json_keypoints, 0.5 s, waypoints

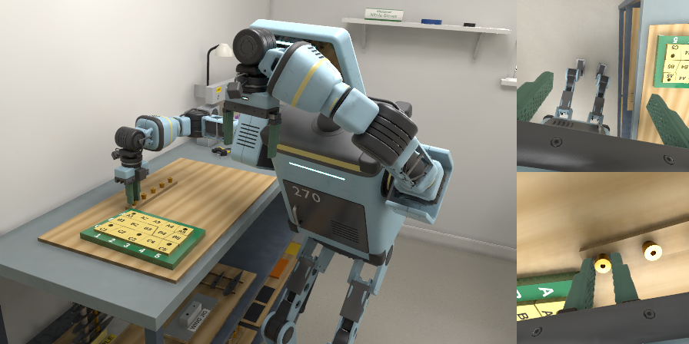R 336 -573 887, 0 0 -100, -98 -20 0, 20. L 431 -35 1225, 1 0 -100, 0 -100 0, 110. Base. Camera 1132 492 1513, -76 -54 -37, -60 80 6
{"right": {"points": [336.1, -573.6, 1007.0, 355.9, -569.5, 887.1, 316.6, -577.4, 887.0]}, "left": {"points": [429.8, -34.8, 1345.4, 430.4, -99.6, 1225.3, 430.6, 30.4, 1225.5]}, "base": [0.0, 0.0, 0.000]}

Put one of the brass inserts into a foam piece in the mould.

{"right": {"points": [336.1, -573.7, 1014.9, 352.0, -570.4, 894.9, 320.5, -576.7, 894.9]}, "base": [0.0, 0.2, 0.000]}
